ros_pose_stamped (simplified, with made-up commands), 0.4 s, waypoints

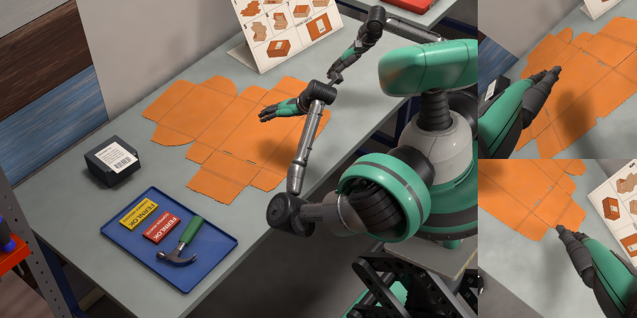R 468 -337 908, -34 -6 -94, 93 16 -34, 28, tips 57 103 74, 27 141 101, 5 153 102, -18 145 97, -40 123 85. L 495 -43 899, 0 0 -100, -100 0 0, 31, tips 61 -101 76, 26 -143 98, 4 -151 105, -18 -143 99, -39 -120 90. Base. Camera -350 1028 2140, 50 -50 -70, -75 -66 -6
right_pose: {position: {x: 0.4679, y: -0.3370, z: 0.9077}, orientation: {x: -0.635, y: -0.752, z: 0.134, w: 0.112}}
right_gripper: {position: 0.0284}
right_thumb: {thumb_x: 0.0570, thumb_y: 0.1034, thumb_z: 0.0744}
right_index: {index_x: 0.0267, index_y: 0.1405, index_z: 0.1007}
right_middle: {middle_x: 0.0046, middle_y: 0.1531, middle_z: 0.1021}
right_ring: {ring_x: -0.0179, ring_y: 0.1448, ring_z: 0.0975}
right_little: {little_x: -0.0399, little_y: 0.1230, little_z: 0.0852}
left_pose: {position: {x: 0.4949, y: -0.0434, z: 0.8993}, orientation: {x: 0.707, y: -0.707, z: 0.000, w: 0.000}}
left_gripper: {position: 0.0312}
left_thumb: {thumb_x: 0.0610, thumb_y: -0.1007, thumb_z: 0.0760}
left_index: {index_x: 0.0264, index_y: -0.1427, index_z: 0.0983}
left_middle: {middle_x: 0.0043, middle_y: -0.1511, middle_z: 0.1048}
left_ring: {ring_x: -0.0176, ring_y: -0.1435, ring_z: 0.0989}
left_little: {little_x: -0.0387, little_y: -0.1195, little_z: 0.0896}
base: {forward: 0.0000, left: 0.0000, turn_left: 0.000}

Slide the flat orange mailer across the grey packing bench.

right_pose: {position: {x: 0.5054, y: -0.3292, z: 0.8976}, orientation: {x: -0.635, y: -0.752, z: 0.134, w: 0.112}}
right_gripper: {position: 0.0283}
right_thumb: {thumb_x: 0.0549, thumb_y: 0.1041, thumb_z: 0.0739}
right_index: {index_x: 0.0271, index_y: 0.1435, index_z: 0.0969}
right_middle: {middle_x: 0.0048, middle_y: 0.1530, middle_z: 0.1020}
right_ring: {ring_x: -0.0180, ring_y: 0.1446, ring_z: 0.0975}
right_little: {little_x: -0.0404, little_y: 0.1228, little_z: 0.0851}
left_pose: {position: {x: 0.5127, y: 0.0017, z: 0.8904}, orientation: {x: 0.707, y: -0.707, z: 0.000, w: 0.000}}
left_gripper: {position: 0.0272}
left_thumb: {thumb_x: 0.0551, thumb_y: -0.1036, thumb_z: 0.0745}
left_index: {index_x: 0.0263, index_y: -0.1413, index_z: 0.0989}
left_middle: {middle_x: 0.0048, middle_y: -0.1531, middle_z: 0.1027}
left_ring: {ring_x: -0.0181, ring_y: -0.1448, ring_z: 0.0976}
left_little: {little_x: -0.0403, little_y: -0.1229, little_z: 0.0850}
base: {forward: -0.0002, left: -0.0002, turn_left: 0.000}
